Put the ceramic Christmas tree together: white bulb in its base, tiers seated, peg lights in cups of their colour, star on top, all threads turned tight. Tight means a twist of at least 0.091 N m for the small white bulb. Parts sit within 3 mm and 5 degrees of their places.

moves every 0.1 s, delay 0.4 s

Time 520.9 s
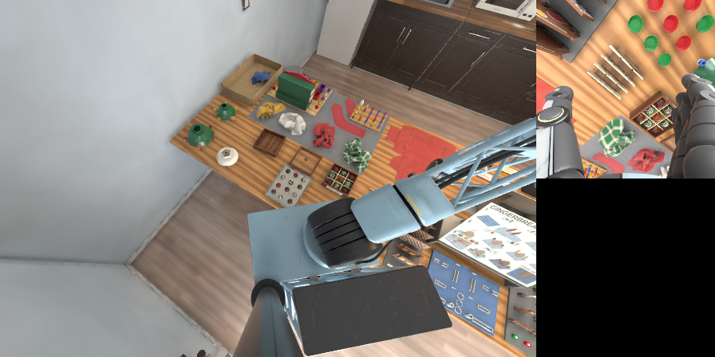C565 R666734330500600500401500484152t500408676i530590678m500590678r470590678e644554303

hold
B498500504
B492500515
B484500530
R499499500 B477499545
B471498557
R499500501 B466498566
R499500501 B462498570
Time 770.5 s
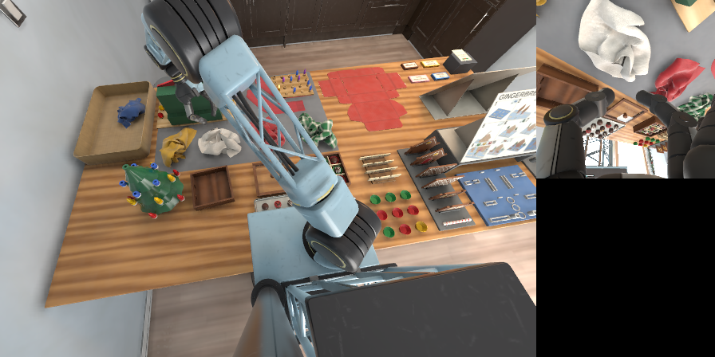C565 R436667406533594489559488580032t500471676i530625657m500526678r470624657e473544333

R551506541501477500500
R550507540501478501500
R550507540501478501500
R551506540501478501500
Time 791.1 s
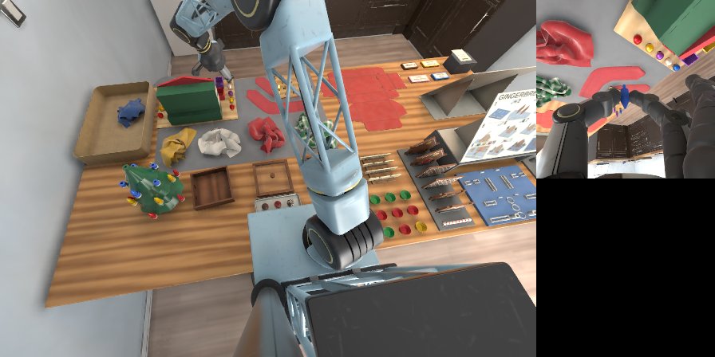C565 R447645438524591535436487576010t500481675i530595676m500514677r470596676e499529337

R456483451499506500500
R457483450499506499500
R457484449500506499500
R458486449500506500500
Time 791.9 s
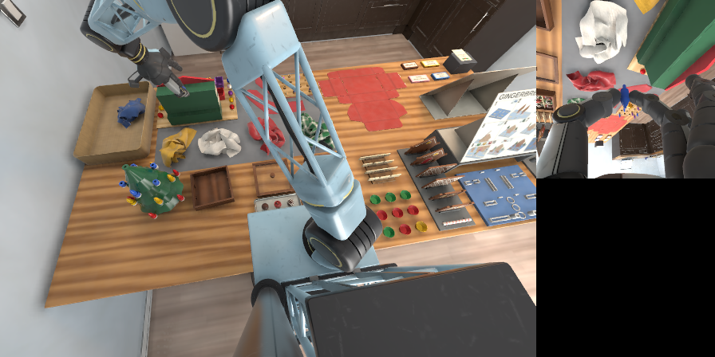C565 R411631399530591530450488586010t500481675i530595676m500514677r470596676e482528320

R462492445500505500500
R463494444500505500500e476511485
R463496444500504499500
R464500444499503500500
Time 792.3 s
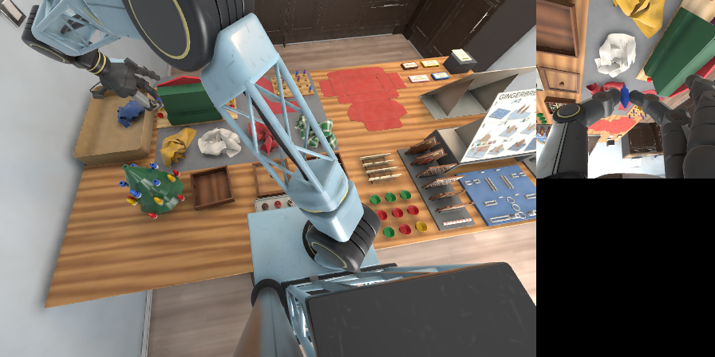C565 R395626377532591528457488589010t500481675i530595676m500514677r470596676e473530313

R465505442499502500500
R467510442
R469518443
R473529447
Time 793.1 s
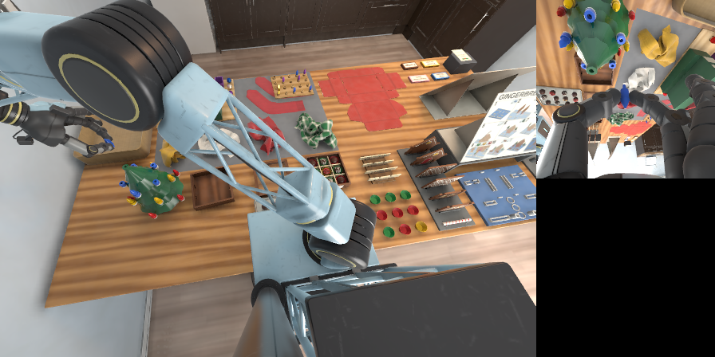C565 R366629331534591525464488592010t500481675i530595676m500514677r470596676e453542297

R499533496
R500520499
hold
hold
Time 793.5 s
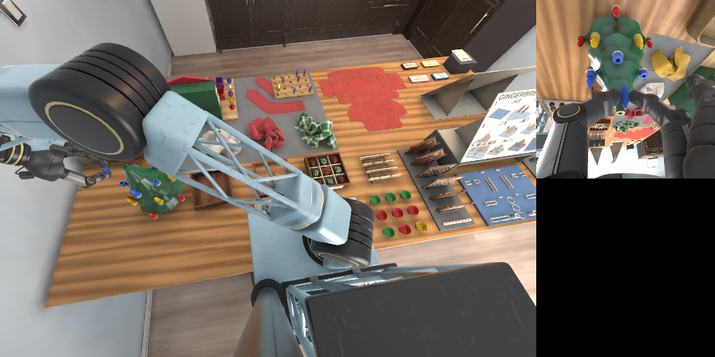C565 R360648319534590525463488592010t500481675i530595676m500514677r470596676e446550293

hold
hold
hold
R501500500
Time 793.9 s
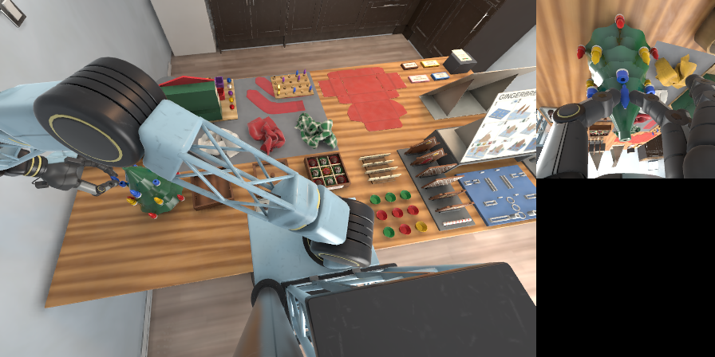C565 R360655318534591525463488592010t500481675i530595676m500514677r470596676e445551293

R501502500
R500506499
R500509499
R500510499
R500509500e498505504
R500508500
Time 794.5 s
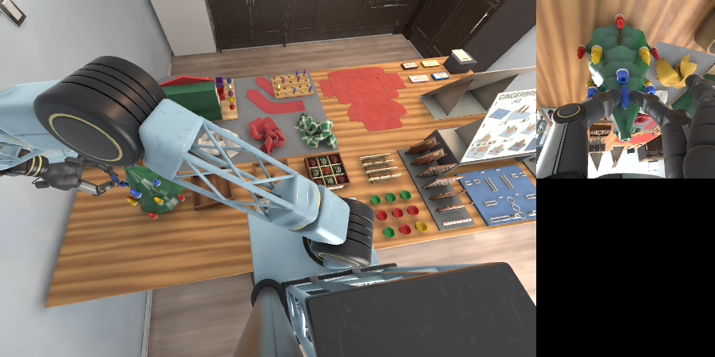C565 R360655318534591525463488592010t500481675i530595676m500514677r470596676e445551293

R501507501
hold
hold
hold
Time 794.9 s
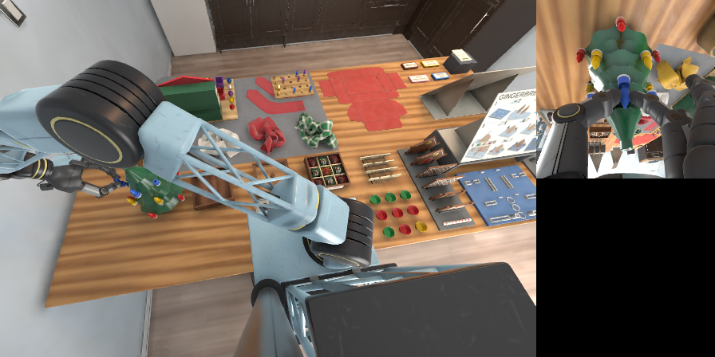C565 R360659318534591525463488592010t500481675i530595676m500514677r470596676e444553294

hold
hold
R501499499
hold
hold
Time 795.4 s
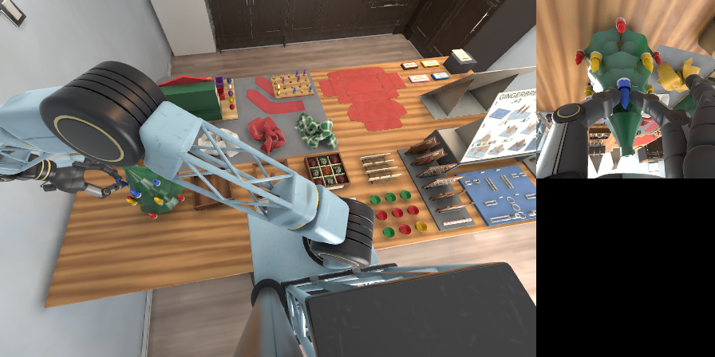C565 R360661318534591525463488592010t500481675i530595676m500514677r470596676e444553295

R501500500
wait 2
Rt500504499m500493498r500499500
R500500500500499500500t500499500m500499500r500499500
Rm500501500r500501500
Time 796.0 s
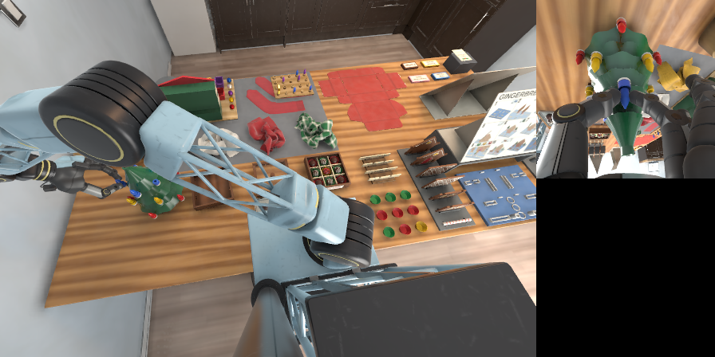C565 R360661317534591525463488592010t500481675i530595676m500514677r470596676e444553294

R501500500500499500500r500501500
Rt500499500m500501500
R500499500m500501500
Rt500495500i500502499m500505500r500502499
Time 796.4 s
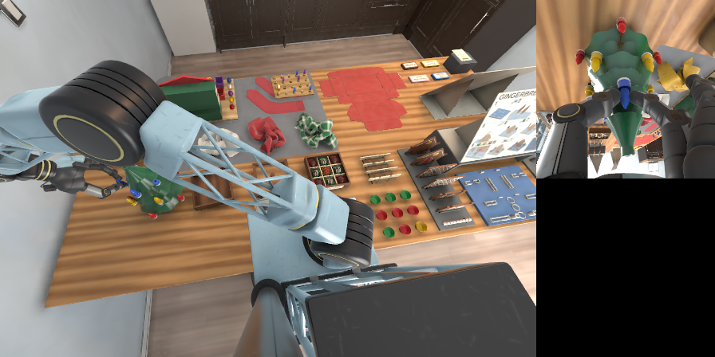C565 R360661317533591525463488592011t500480676i530595676m500515678r470595676e444553294

R499496499t500491500i500515492m500510500r500514492
R496486497t500492500i500520489r500521487
R493472495t500495500r500520487
R494457498i500515490r500514490
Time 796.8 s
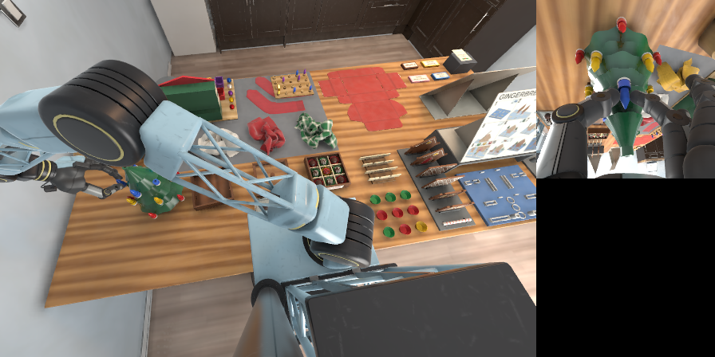C565 R360661317533591525462488592014t500479676i530595676m500516678r470597676e444553294

R500448506i500512491r500509492
R512446519i500509492r500506495
R523452530r500504496
R534461540i500502498
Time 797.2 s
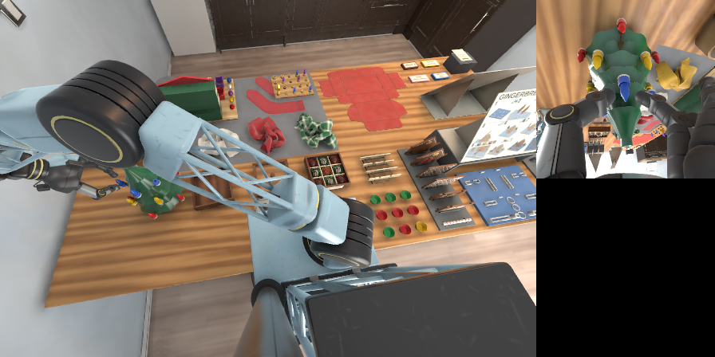C565 R358653316533591525462488592031t500472676i530613666m500526678r470616664e445551293

R540471544499499501500i500505496r500501499
R544480547i500505496
R546486548499499501500e539471520
R546492548499499501500
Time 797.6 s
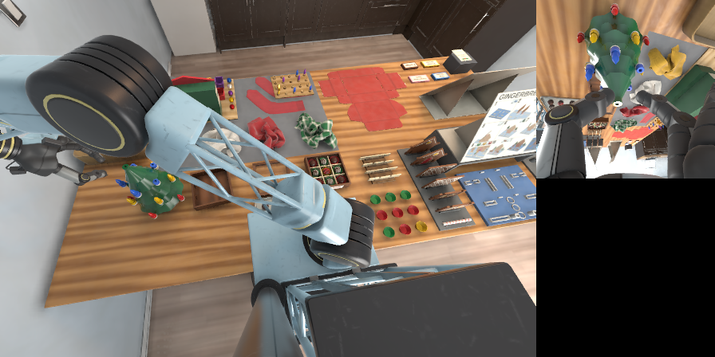C565 R366631327533591526462488592032t500471676i530620661m500526678r470624658e454540296

R547496548499498502500
R548499547499498502500
R548502547499498502500
R548505547499498502500
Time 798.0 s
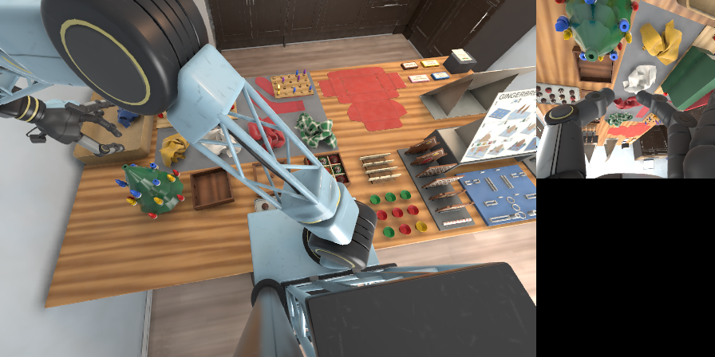C565 R384626346531592525461489591032t500471676i530624658m500526678r470625657e470528303

R548508547498499502500
R548509546498499502500
R548512546499498502500
R548514545499498502500
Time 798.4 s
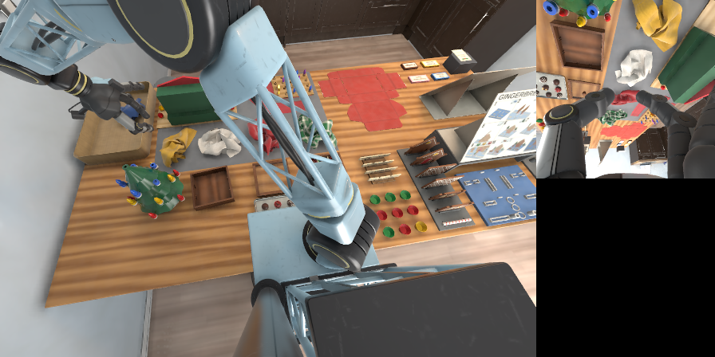C565 R403627365527593524458489590032t500471676i530623658m500526678r470625657e484520308

R548515544499498503500
R548516545498498503500
R548516545499498503500
R548518544499498502500
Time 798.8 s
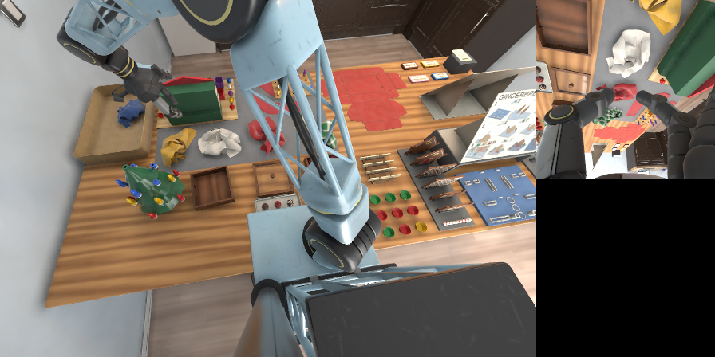C565 R422631384524595522456490589032t500471676i530623658m500526678r470625657e495517314

R547519543499498502500
R547520543498498502500e521506524
R547520544498498503500e522508526
R547521543e521509526
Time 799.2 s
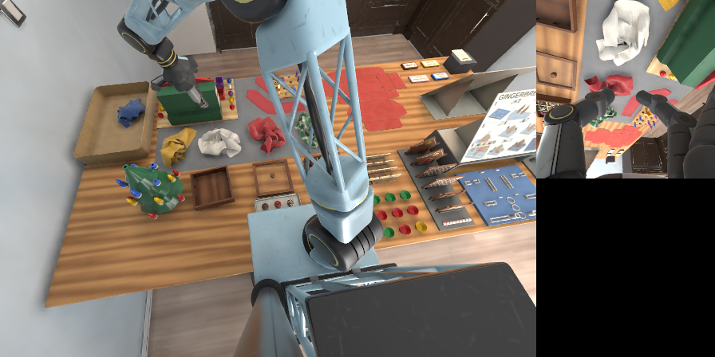C565 R439637399520596521454490588032t500471676i530623658m500526678r470625657e503516320

R547523543499498503500e520511526
R546523542499498503500e520513527
R548524543499498502500e521515529
R547523542499498502500
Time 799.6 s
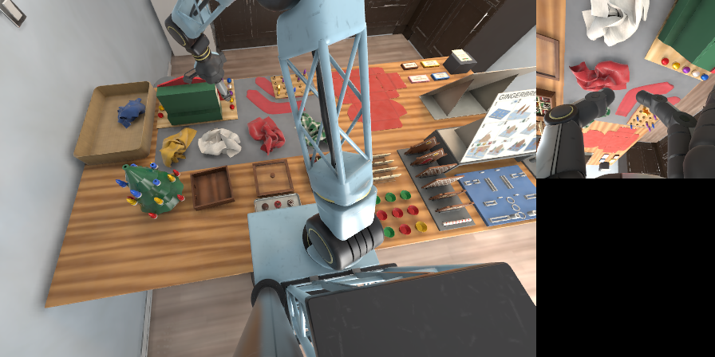C565 R458645417517597518452492587032t500471676i530623658m500526678r470625657e512519331

R546524542499498502500
R546525542498498503500
R546525542
R546526542499499502500
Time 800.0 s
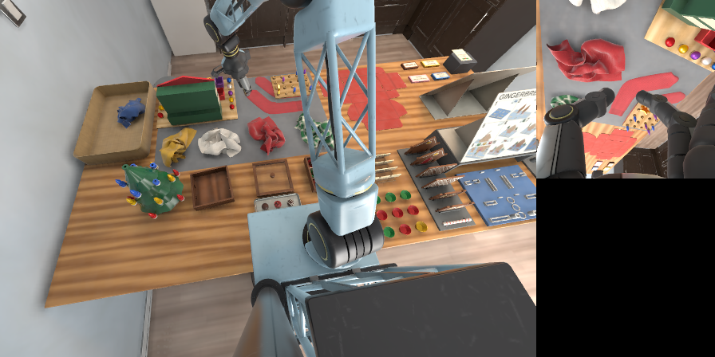C565 R479656436513598516450492586032t500471676i530623658m500526678r470625657e520525342

R545526541499498502500
R545526542499498502500
R546526542499498502500
R546527541499498502500
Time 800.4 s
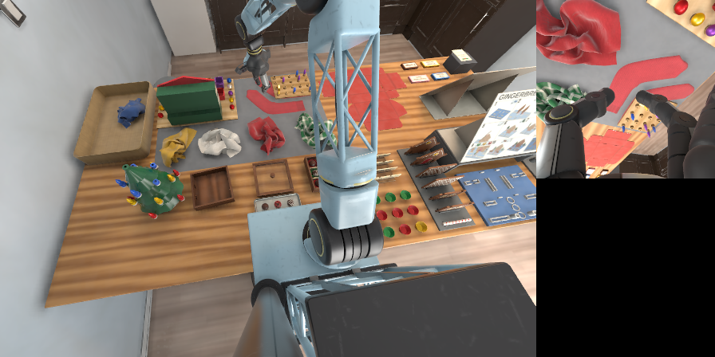C565 R497667453510599513448494585032t500471676i530623658m500526678r470625657e530535355

R545528541499498502500
R545528541500499502500
R543528540500499502500
R539527536500499502500
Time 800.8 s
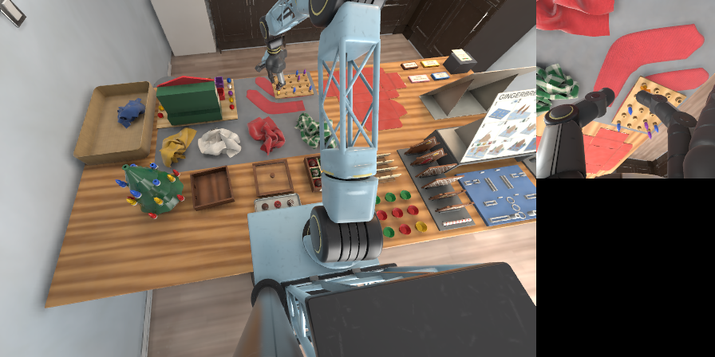C565 R515677470506599511446495584032t500471676i530623658m500526678r470625657e541549368

R533525531500499501500
R522521522500499501500
R514516513
R506509505
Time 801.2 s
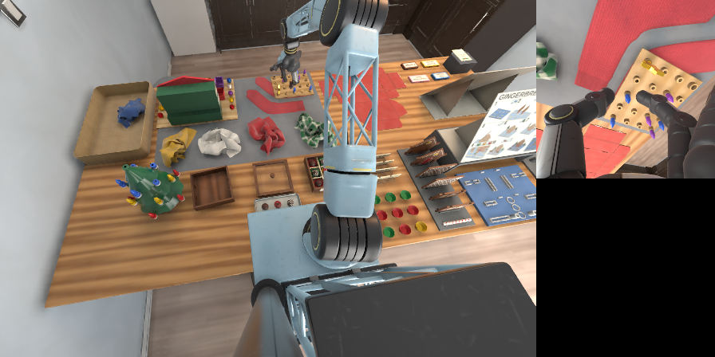C565 R531687485504600509444495583032t500471676i530623658m500526678r470625657e550568379

R502502502
hold
hold
hold
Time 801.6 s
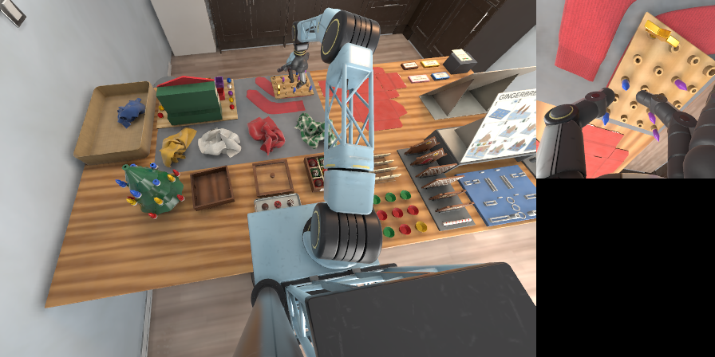C565 R539696493502600508444495583032t500471676i530623658m500526678r470625657e553579383

hold
hold
R499500500
hold
R499500500
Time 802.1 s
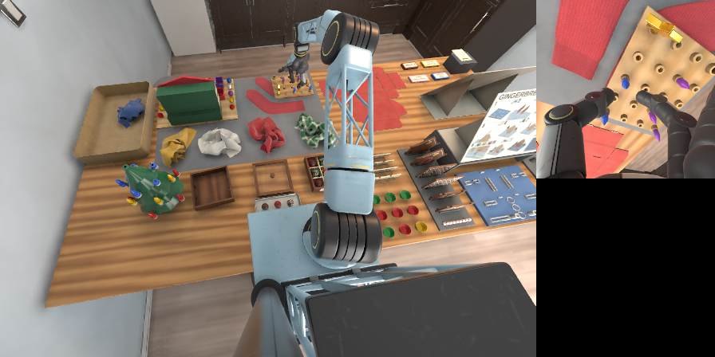C565 R540696493502600509444494582032t500471676i530623658m500526678r470625657e553579383

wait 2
R500511500t500503500m500498500
R500522500t500507500m500494500
R500526500t500510500m500491500
R500519501t500511500m500489500
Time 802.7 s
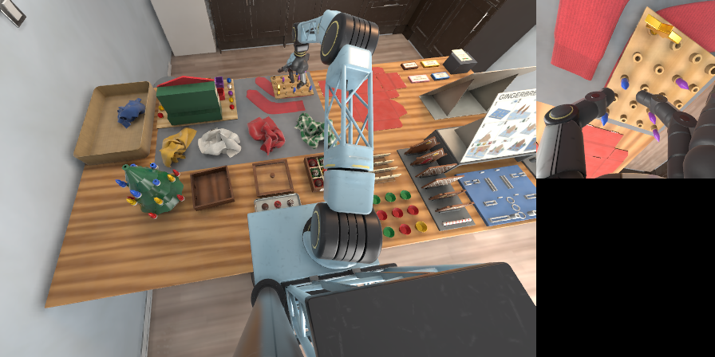C565 R539696493502600509444494582032t500471676i530623658m500526678r470625657e553579383

R500511500t500502499i500501499m500497499r500499501
R500506500t500501500m500501500r500500501
Rt500501499m500498499
Rt500506499i500499500m500492498r500497503
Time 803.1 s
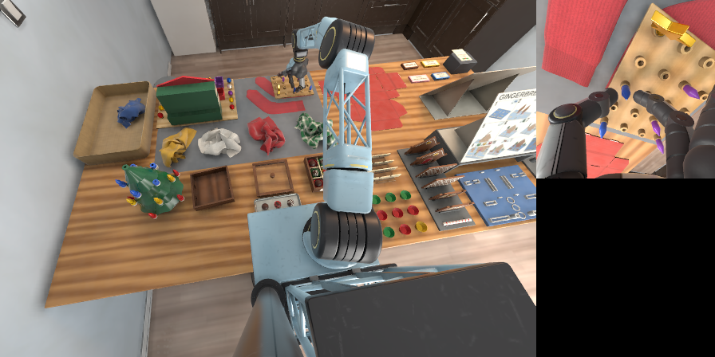C565 R539704493502600509444494582016t500479676i530623658m500519678r470625657e553584385

Rt500509497i500496504m500486495r500493506
Rt500510497i500492506m500486495r500491508
Ri500492506r500491507
R500492500i500492506r500492506
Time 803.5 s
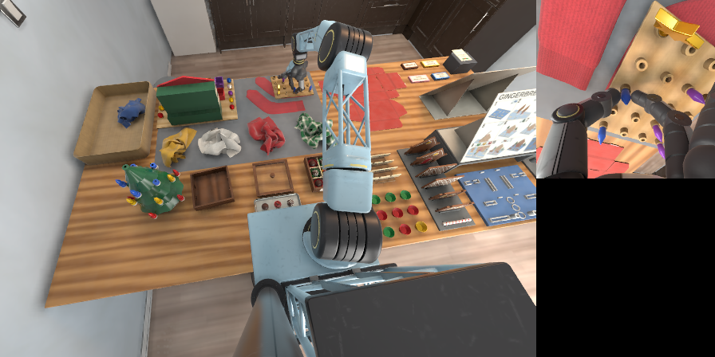C565 R539706493502600509444494582012t500481675i530622660m500516677r470623658e553585385

R499479500t500508497i500492505r500493505
R494465495500501500500i500492505e501476492
R486459487500504500500e497466488
R475459478500507500500i500494504r500501499
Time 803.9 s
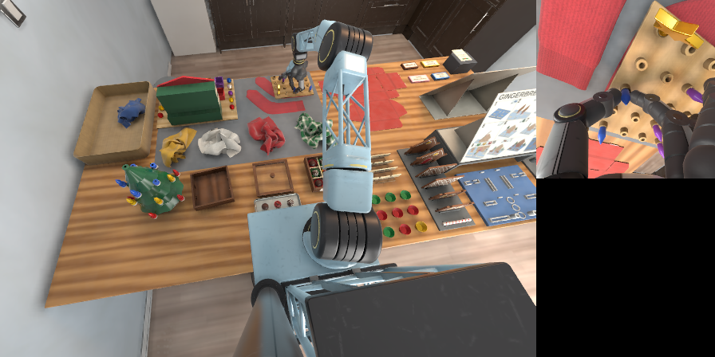C565 R539705493502600509444494582009t500483675i530613667m500515677r470611668e553584384

R463462468499510500500
R455467462499511500500
R452472459499512500500i500499500
R450477458499512500500
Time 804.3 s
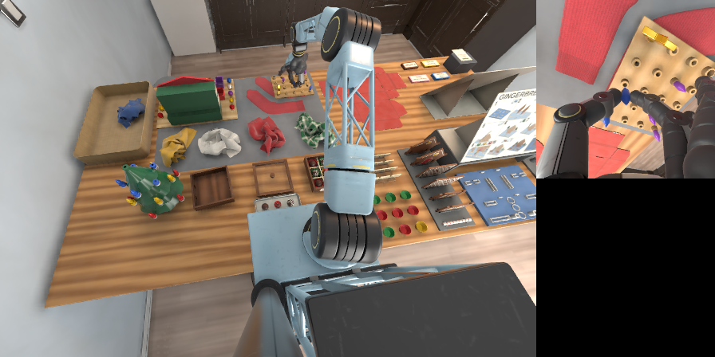C565 R534690489503600509448494585009t500483675i530605672m500515677r470606672e551571380

R449480457499512500500
R449482458499512500500i500498501
R449482458499513500500i500496502
R449484457499513500500
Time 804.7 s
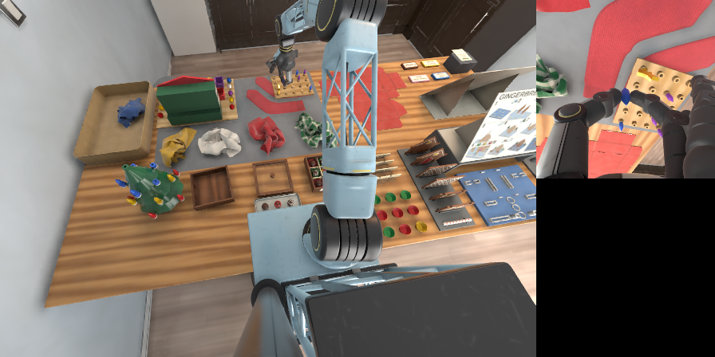C565 R515678473504600509463494592009t500483675i530601674m500515677r470603673e540552370

R448485457499513500500
R448486457499513500500e472481477
R448486457499514500500i500498501e473483477
R448487457499514500500
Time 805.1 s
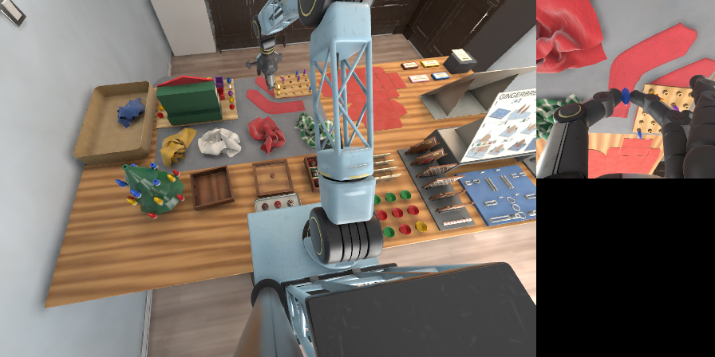C565 R492670453506600508482494598009t500483675i530598675m500515677r470603673e527540359

R448487457499514500500
R448488457499514500500
R449488457499514500500
R449489456499514500500
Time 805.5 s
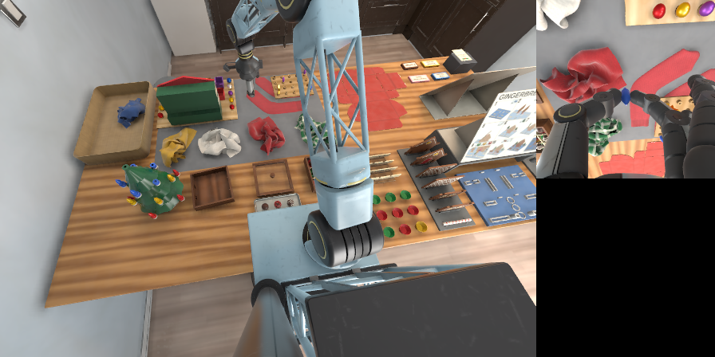C565 R471665435507600506502494600009t500483675i530597676m500515677r470603673e516532349

R449489457500514500500
R448489456500513500500
R448490455500513500500
R449491456499513500500
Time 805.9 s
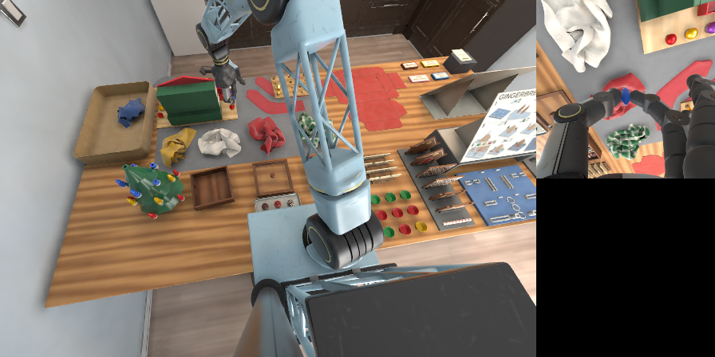C565 R451660418508600504522494597009t500483675i530596676m500515677r470603673e504528339

R450491456499514500500
R449491455499513500500
R449491454500513500500
R450492454500513501500e479502482
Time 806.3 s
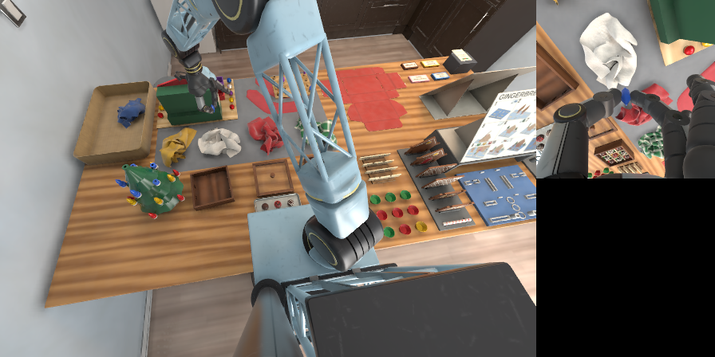C565 R430656400509600503540494592009t500483675i530596676m500515677r470603673e494526329

R451493454500512501500
R451493454499511500500
R450494453499511500500
R450495453500511500500
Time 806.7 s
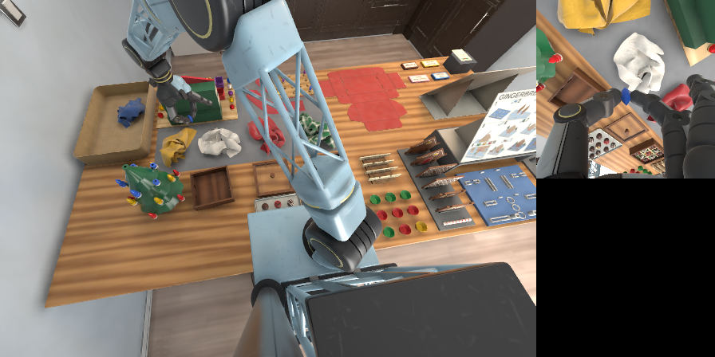C565 R410653381509600501556494582009t500483675i530596676m500515677r470603673e484526320

R452496452500511500500
R453497451500510500500
R453499451499509501500
R458502455499507501500
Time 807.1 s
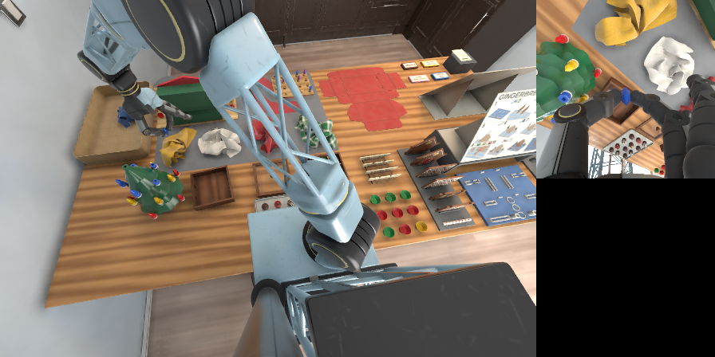C565 R392651365510600500567494574009t500483675i530596676m500515677r470603673e474529312

R465505461
R475510472
R486513484
R495512494
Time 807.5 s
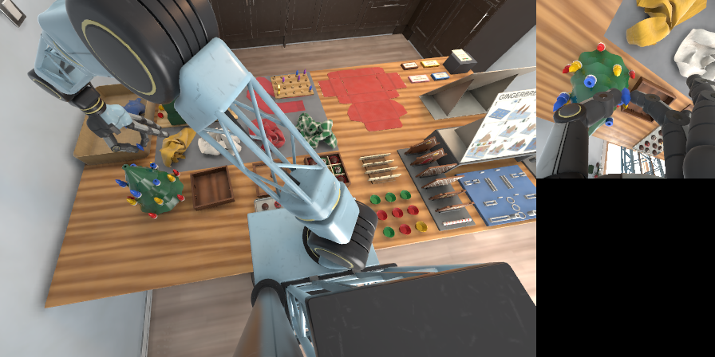C565 R372650343509600498577494564009t500483675i530596676m500515677r470603673e464534304

hold
hold
hold
hold
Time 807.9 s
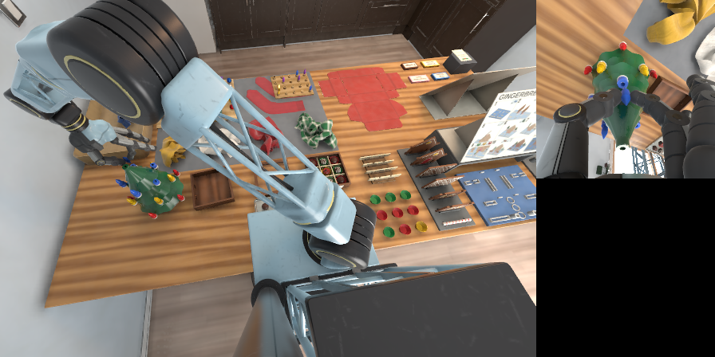C565 R366655337509600498577494564009t500483675i530596676m500515677r470603673e458538301

hold
hold
R501500500
hold
hold
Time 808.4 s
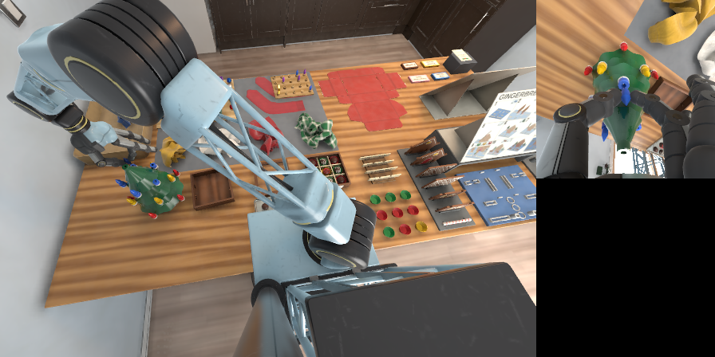C565 R366655337509600498577494564009t500483675i530596676m500515677r470603673e458538301

hold
R500503499
R500507498
R500510499
R500510500
R500509500
R500508500
R500505500
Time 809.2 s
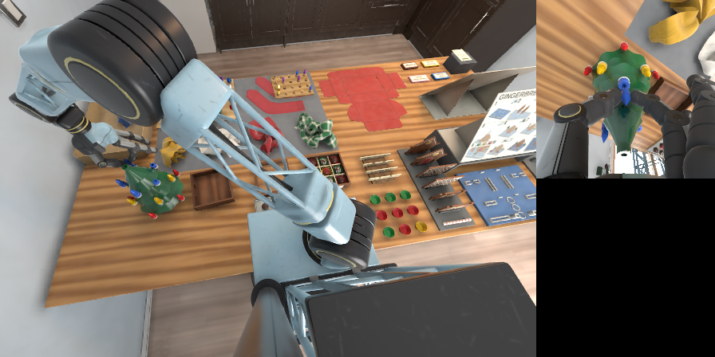C565 R366657337509600498577494564009t500483675i530596676m500515677r470603673e458539302

hold
hold
R501500500500499500500t500506498m500491497r500504498
R501500500500498500500t500502499m500497499r500501499
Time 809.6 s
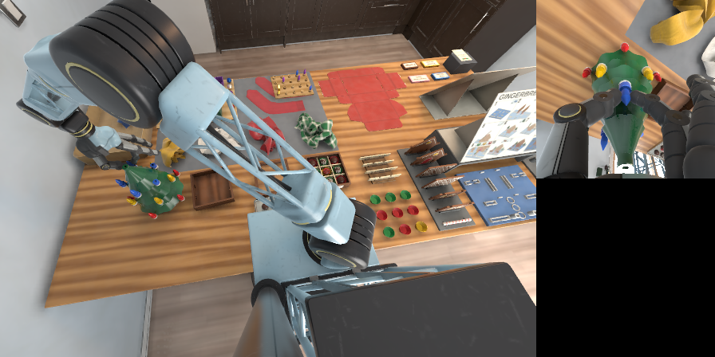C565 R366661337509600498577494564009t500483675i530596676m500515677r470603673e457540302

Rt500499500m500501500r500499500
Rr500499501
Rt500499500m500501500
Rt500499500
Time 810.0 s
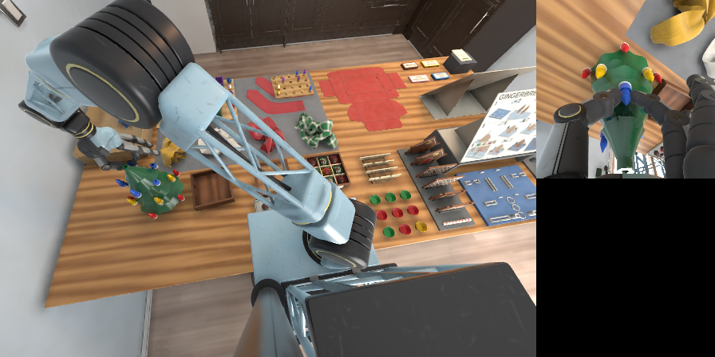C565 R366661337509600498576494565010t500482675i530596676m500516677r470605672e457540302

R500499500t500496500i500504498m500503500r500502499
R500496500t500491500i500512494m500508500r500508495
R500485501t500490500i500517490m500509500r500514490
R502473505t500493500i500519487r500511492
R510467515500497499500i500514490r500506495
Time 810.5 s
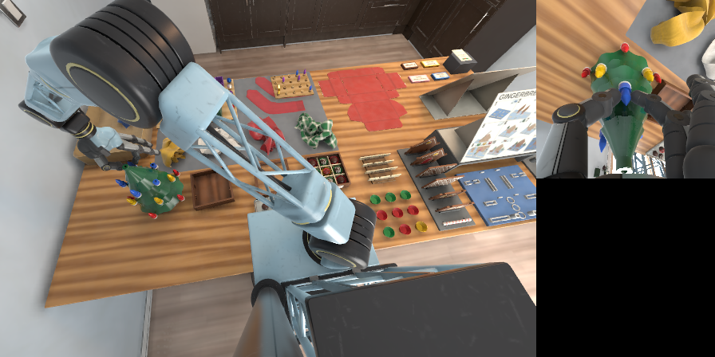C565 R366661337509600498576494565014t500481675i530596676m500518677r470604673e457540302

R521469527499493498500i500511491r500510492
R532476539498490498500i500508494
R540484547498488498500r500511491
R545492550498487497500r500505496
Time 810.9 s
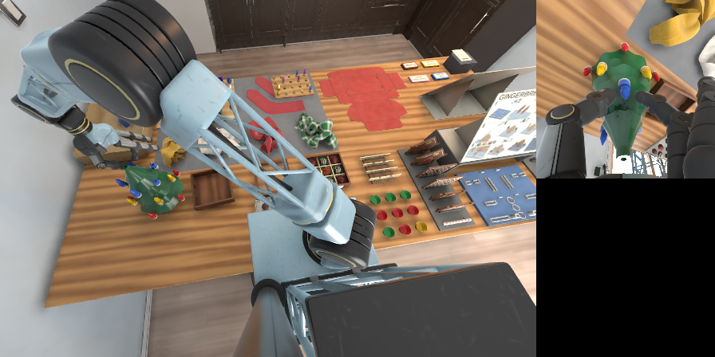C565 R367652339509600499575494566031t500472676i530616664m500526677r470614666e460537302

R545498550498487496500r500504496e521495526
R546502550498487496500i500502498r500502498
R546503551498486496500i500502498
R547505550499486496500
